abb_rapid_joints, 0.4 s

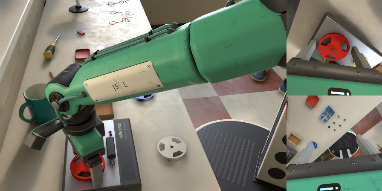R joints 114 6 -91 76 -67 97 -109, 574 72 359, 0 0 -100, 0 -100 0, 110. L joints 32 110 -61 106 100 -59 59, 340 663 69, 0 0 -100, 87 -50 0, 92. Torso joints 536. Camera 56 968 576, 34 -71 -62, -90 -44 1
T_ROB_R: MoveAbsJ [113.8,6.1,-91.1,76.4,-67.2,96.8,-108.6], vmax, fine, tool0;
T_ROB_R: g_MoveTo 110.0;
T_ROB_L: MoveAbsJ [31.7,109.9,-60.7,106.1,100.4,-59.4,58.5], vmax, fine, tool0;
T_ROB_L: g_MoveTo 92.0;
Set_torso [536.5];

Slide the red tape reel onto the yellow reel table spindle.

T_ROB_L: MoveAbsJ [31.4,109.6,-60.6,106.2,99.5,-59.3,59.3], vmax, fine, tool0;
T_ROB_L: g_MoveTo 66.0;
